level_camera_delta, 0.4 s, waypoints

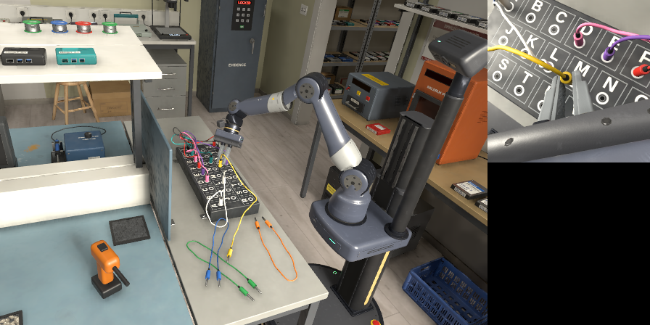R 2 805 1316, -21 82 -53, -93 0 37, 12. Base. Camera 924, 6 52 85, 99 -12 0

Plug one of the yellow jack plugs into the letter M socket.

R499507499500501500488 B500501500
